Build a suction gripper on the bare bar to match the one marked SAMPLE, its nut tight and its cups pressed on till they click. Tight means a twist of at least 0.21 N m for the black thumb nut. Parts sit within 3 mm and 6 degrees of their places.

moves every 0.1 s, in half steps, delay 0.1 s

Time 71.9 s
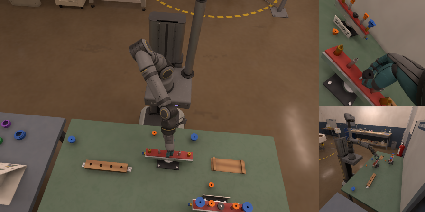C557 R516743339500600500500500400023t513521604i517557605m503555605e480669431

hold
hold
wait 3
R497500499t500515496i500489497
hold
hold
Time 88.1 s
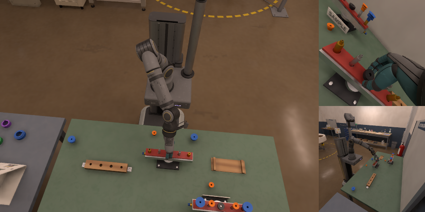C557 R516748339500600501492501400025t512521604i518559605m503558604e487666430

R499496496497628499500m500496499
R498496494498650501500i499489498m500495499
R498496494496658501500t503513497
R497496497497660503500
R497496497499662503500t504515496m500498499
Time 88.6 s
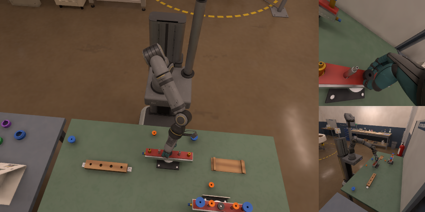C557 R516748339502600501423502436023t511521604i518557605m503556604e498671418

R497498499500662504500
R497498499501662504500t505514497i500493498
R496498501501654504500t504510498i500495499m500499500
R496498501501614504500t502503500i500498500m500499500
R496498501501560502500t500499500i499500500m500499500
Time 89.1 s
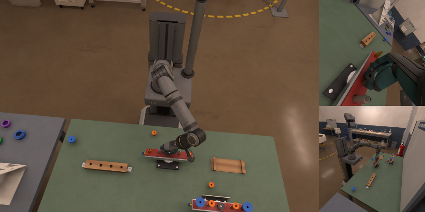C557 R516748339501600500405501532024t509521604i518557605m503557605e507688401

R497498499501484502500t501498500i500501500m500501500
R499498498500420500500t501498500i500502500m500502500
R500498500500374500500t501498500i500502500m500503500
R501498502500354500500
R501498504500346500500
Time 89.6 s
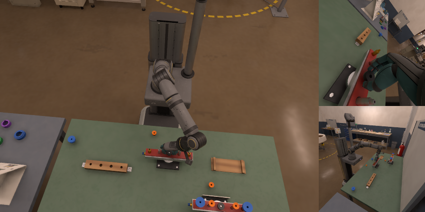C557 R516748338501600500400501509029t510518604i518559606m503559605e504680407

R501498504500342500500
R500500504500342500500e445430603
R500500506500340500500i500502500
R500500506500342500500
R500500504498350501500
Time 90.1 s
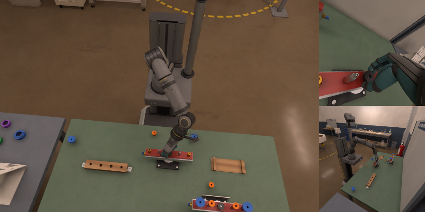C557 R516748339500600501450501413031t510517604i517561606m503560605e494667425

R499496503497388499500t501500500
Rt502500500m500501500
hold
R499498496497490499500t502500500
hold
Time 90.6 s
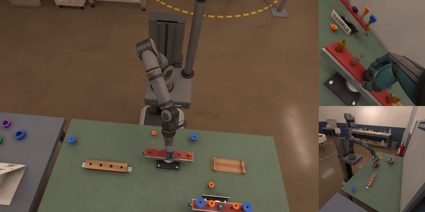C557 R516748339500600500497500400032t511517604i517561606m503561605e487666430

hold
hold
Rt500502500i500496499m501498500
R498500501502508499500t500505500i500495499m501496500
R500500500502548499500i500496500
R499500498502592499500t501500500i500501500m500501500
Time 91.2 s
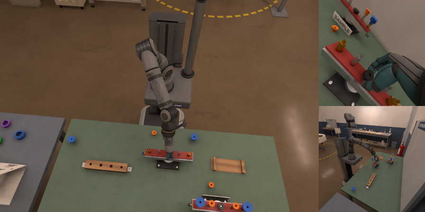C557 R516748339500600500493500400027t512519604i518559605m504558605e488666430

R499498496500630500500t501504499i500497499m500500499
R499496496498650501500t501510498i500492498m500497499
R497496497497658503500t501515497i500490498m500495499
R497496497497660503500t502515496
R497498499500660504500t504517496i499491498m500496499
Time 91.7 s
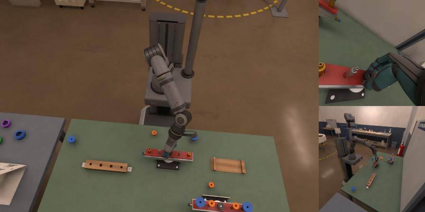C557 R516748339502600501417502445024t510520604i518556605m504557604e499671418

R496498500500660504500
R496498500501660504500
R496498501501652504500t504513497i500494498m500497499
R497498503501612504500t501504499i500498499m500499499
R499498503501560502500t500499500i500501500m500501500
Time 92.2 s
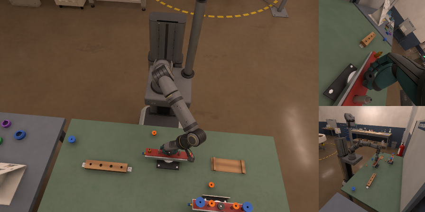C557 R516748338501600499406501533024t511521604i518556605m503557605e508688401

R498498501500484500500t500498500i500501500
R498498501500420500500t500498500i500502500m500501500
R500498500500374500500t500497500i500502500m500502500
R501498502500352500500
R501498504501344502500
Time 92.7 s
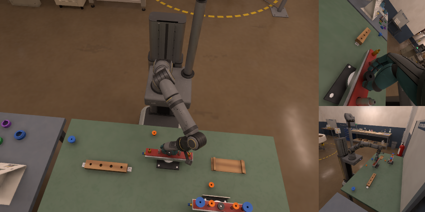C557 R516748338500600499400500509029t510517604i518559605m503559605e504680407

R501498504501342502500e444416599
R500500504501340502500
R502500506500340500500t501500500i500501500
R500500506500340500500
R500500506500350500500t502504500i500498500m500498500
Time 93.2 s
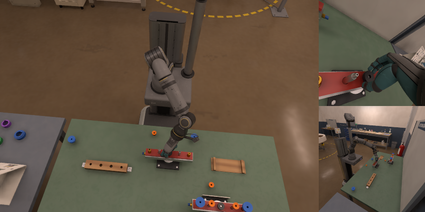C557 R516748339500600501442500419032t511516604i518559605m503560605e495666425

R499498503497388499500t502503500i500499500m500500501
R497496499497442499500t502508499i500496500m500499500
R499496496499518498500t502512497i500492498m500497499
R499498496499582498500t502515496i500490497m500496498
R500498496499628498500t501508498i499493498m500498499
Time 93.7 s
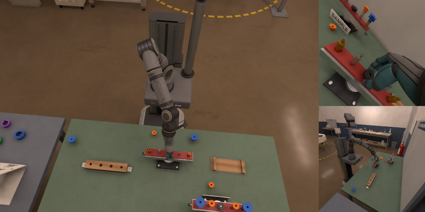C557 R516748339500600501481501402024t512522604i518559605m503558604e491665429

R498496494498650501500t502508498i499493498
R498496494496658501500t503510498i499492499m500499500
R497496497497660503500t503513497i500491498m500498500
R497496497499660503500i500493499
R496498500500662504500t504517496i500491498m500496499
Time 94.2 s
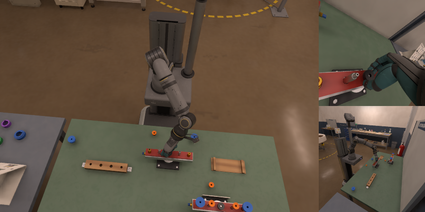C557 R516748339502600500407502462024t510521604i518557605m503557604e501673414

R496498500501662504500t505517496
R496498501501654504500t504513497i499493498m500497499
R496498501501614504500t501504499i500498499m500499500
R496498501501560502500t500499500i500501500m500501500
R498498501501484502500t500498500i500501500m500502500
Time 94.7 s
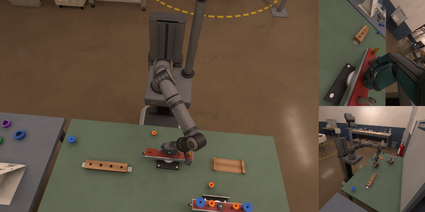C557 R516748339500600500410500544024t510521604i518557605m503557605e509689400

R498498501500420500500t501498500i500502500m500502500
R498498501500374500500t501498500i500502500m500502500
R500498500500352500500
R501498502500344500500t500499500
R501498504500342500500
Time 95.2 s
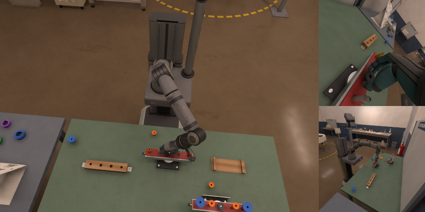C557 R516748338501600500401501488030t510517604i518560605m503560605e503676411

R500500504500342500500
R500500506500342500500e449444597
R500500506500342500500
R500500504500348500500
R499496503497388499500t501501500i500501500
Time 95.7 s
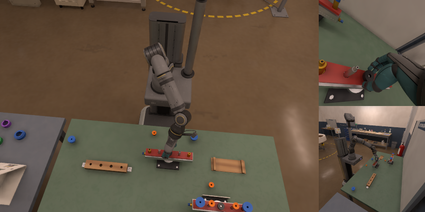C557 R516749339500600502469502405031t510517604i518560605m503560605e493665428

R497496499496434500500m500501500
Rt501500500
R499496496497490499500t501500500
R499498498
Rt501500500
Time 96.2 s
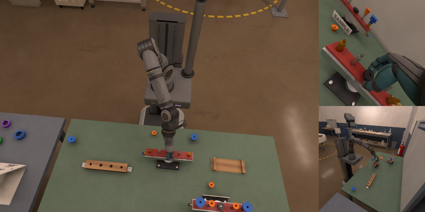C557 R516748339499600500498500400031t511517604i518561605m503561605e488666430

hold
Rt501502500i499498500m501498500
Ri499499500m501500500
R499500498502508499500t501507499i499496499m500498500
R499500498502548499500t501504500i500497500m500497500
R499500498502592499500t501504500m500499500
R499498496500630500500t501509498i500494499m500498499
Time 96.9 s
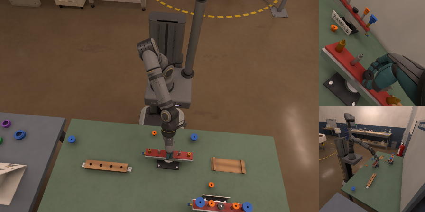C557 R516748339500600501487501401026t512520604i518559605m503559605e492665429

R497498497498648501500t502515496i500490497m500497499
R497496497497658503500m500496499
R495498498498660505500t502515496i499490498m500495499
R495498498500660504500i499491498
R496498500500660504500t503516496
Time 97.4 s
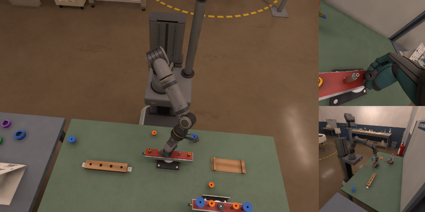C557 R516748339501600500407501463023t511521604i518556605m503557604e501673414

R496498501501660504500
R496498501501652504500t503512497i500495498m500498499
R496498501501612502500t501504500i500498500m500499500
R496498501501558502500t500499500i500501500m500500499
R498498501500482500500t501498500m500501500
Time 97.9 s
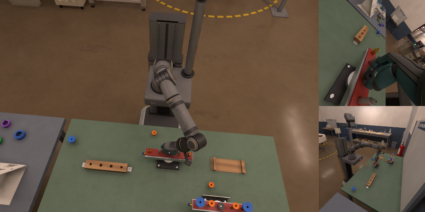C557 R516748338500600499410500544024t510521604i518557605m503558605e509689400

R498498501502420499500t501498500i500501500m500501500
R501498502500374500500t501498500i500502500m500502500
R501498502500352500500t500498500m500502500
R501498504500344500500m500501500
R501500504501342502500
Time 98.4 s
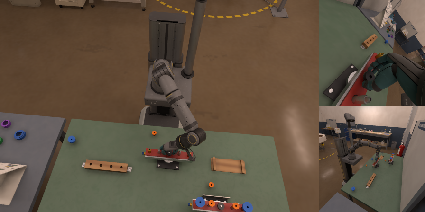C557 R516748338501600500402501478030t511517604i518559605m503560605e503676411

R500500504501342502500
R500500506500342500500
R500500506500342500500e442462584
R500500504499348498500t502501500i500497500m500498501
R498498501497388499500t502504500i500499500m500500501
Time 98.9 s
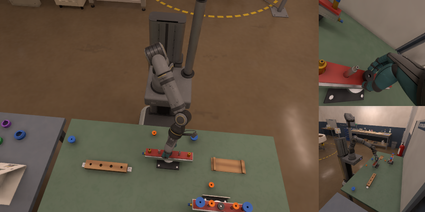C557 R516748339500600501459501409031t511517604i518559605m503560605e494665428

R497496499497440499500t502509499i500495499m501499500
R499496498497518499500t502514497i499491498m501497499
R501496497499582498500t502515496i499489497m500496498
R500496496499628498500t501511497i499491498m500497499
R498496494498650501500t502513497i500488497m500496499
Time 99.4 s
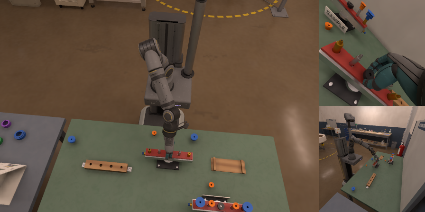C557 R516749339501600502464502407024t511522604i518558605m503558605e494665428

R498496494496658501500t503514496m500496499
R497496497497660503500
R497496497500660504500i499491497
R497496499500662504500
R496496500501662504500t506515496i499492498m500498499
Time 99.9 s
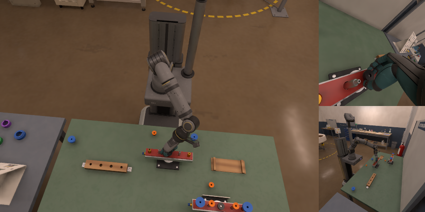C557 R516748339502600500404502472023t510520604i518556605m503557605e503676410

R496498500501654504500t505511498i500494499m500499500
R496498500501614504500t502503500i500498500m500499500
R496498500501560502500t500499500i500500499m501500500
R498498501501484502500t500498500i500501500m500501500
R498498501500420500500t500498500i500501500m500501500
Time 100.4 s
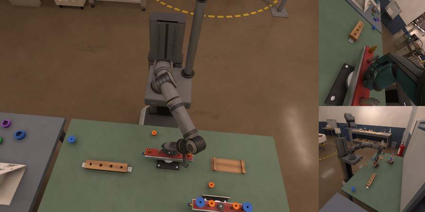C557 R516748339500600500412500547026t509519604i518557605m503558605e509689400

R500498500500376500500t500498500i500502500m500502500
R501498502500354500500
R501498504500346500500t501499500i500502500
R501498504498342501500
R500498504500340500500m500501499
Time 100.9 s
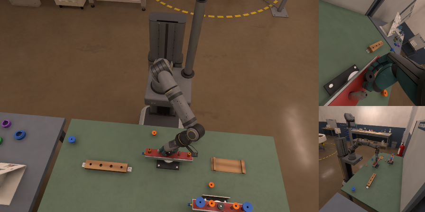C557 R516748338500600500405501469031t510517604i518560605m503560605e501673415

R500498506500340500500
R500500506500342500500
R500500506500350500500
R499498503497388499500t501500500i500501500m500501501
hold
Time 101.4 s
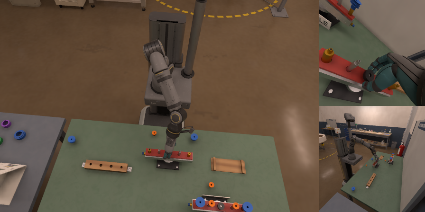C557 R516749340499600502478502403032t510517604i518561605m503561604e492665430

hold
R499496496
Rt501500500
hold
hold
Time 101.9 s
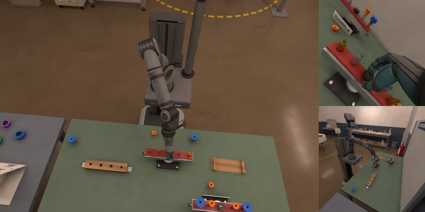C557 R516748339500600500497500400032t512517604i518561605m503562605e489665431

Rt501503500i500498500m500497500
R498500501500508500500t501505500i500495500m500495500
R500502500500546500500i500496500
R499500498500592500500t501502500i500499500m500499500
R499498496500630500500t501507498i499495498m500499499
R497496497498650501500t501513497i499491498m500497499
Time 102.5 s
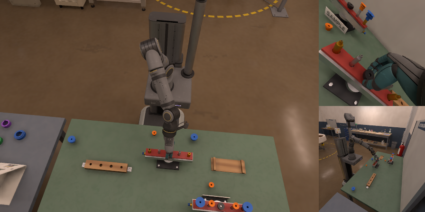C557 R516749339501600501472501404026t512520604i518559605m503558605e495665428

R497496497497656503500t502515496i499490497m500495498
R497496497498660505500t502516496
R497496497500660504500t503517496i500491498m500496499
R496498500501660504500
R496498501501660502500i500492498
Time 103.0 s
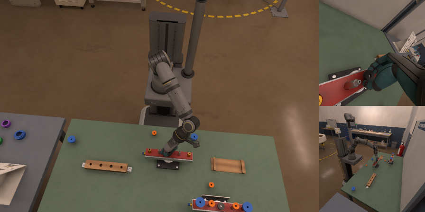C557 R516748338501600500404501473024t511520604i518556605m503557605e504676411

R496498501501652504500t503513497i499494499m500497499
R496498501501612504500t501504499i499498499m500499499
R496498501501560502500t500499500i500501500m500500499
R498498501501484502500t501498500m500501500
R499498503500420500500t501498500i500502500m500501500
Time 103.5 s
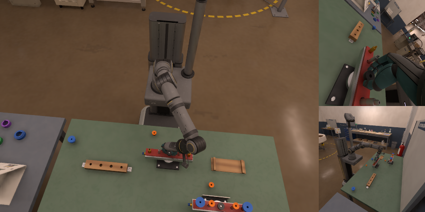C557 R516748338500600500412500547026t510519604i518557605m503558605e510689400

R501498502500374500500t501497500i500502500m500502500
R501498502500352500500i500502500m500502500
R501498504500344500500
R501498504500342500500
R500498504500340500500m500501500
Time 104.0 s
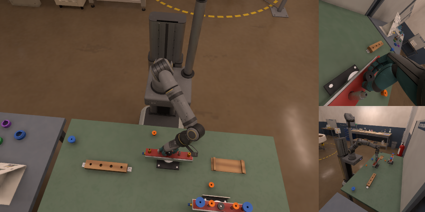C557 R516748338501600500409500459031t511516604i518559605m503560605e502672415

R500500506500340500500i500501500
R500500506500340500500e446462583
R500500504500350500500t502504500i500498500m500498500
R498496501497388499500t502506500i500497500m501496500
R497494499496442500500i500499500
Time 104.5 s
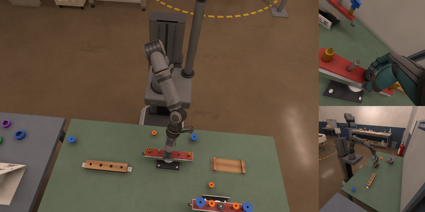C557 R516749339499600502485502401029t512519604i518560605m503559605e492665430

R499496498497518499500t501503500i500498500m500501500
R499498498500582500500t501507498i499494498m500500499
R500498496500628500500t501513497i499490498m500498499
R498496494498650501500t501513496i499490497m500496499
R496496495496658501500t502514496i500489497m500495499
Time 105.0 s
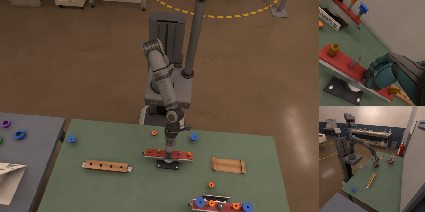C557 R516749339501600502447502416024t512522604i518558605m504558604e497666425

R496496495497660503500t503515496m500495499
R495496498497660503500i500490498m500496499
R496496500500662504500i499491498
R496498500501662504500i499492498m500497499
R496498501501654504500t504512497i499494498m500498499
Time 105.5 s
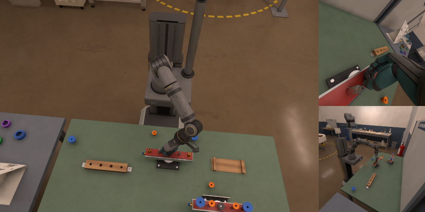C557 R516749339501600500400501493023t510521604i518556605m503557605e506680407

R496498501501614504500t502504500i500498500m500499500
R496498501501560502500t500499500i501500500m501500500
R496498501501484502500t500498500i501501500m500501500
R498498501500420500500t501498500i500502500m500502500
R500498500500374500500t501498500i500503500m500503500
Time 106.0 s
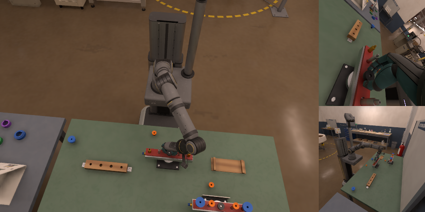C557 R516749338500600500406500535028t509518604i518558605m503558605e509686402

R501498502500352500500t501498500i500502500m500502500
R501498502500344500500
R500498504500342500500
R500498504500342500500
R500498506500342500500
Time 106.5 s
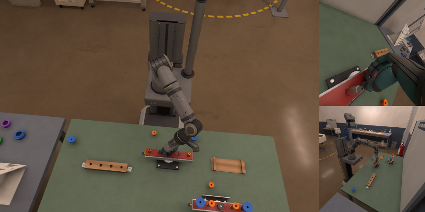C557 R516748338501600500414501449032t511516604i518560605m503560605e501669419

R500500506500342500500
R500500504500350500500t501501500i500501500
R498498501497388499500m500501500
R497496499496434500500i499501500
R499496496t501500500
